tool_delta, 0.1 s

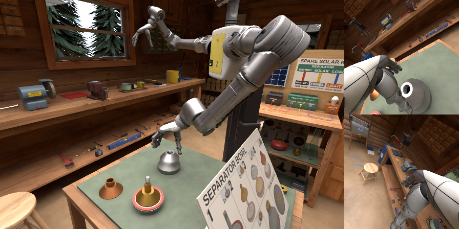R -210 -44 1363, -1 100 0, -99 -1 -12, 104, tips 9 -10 133, 25 112 135, 7 113 135, -11 113 131. L -7 406 704, -3 100 1, 89 3 -45, 101, tips 9 7 134, 24 -109 136, 6 -110 135, -11 -111 131. Base. Camera 525, 1 33 94, 100 -2 0

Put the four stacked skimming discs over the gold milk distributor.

R500500500 L501503502499500504499t500500500i500501500m500500500r500501500 B500500500
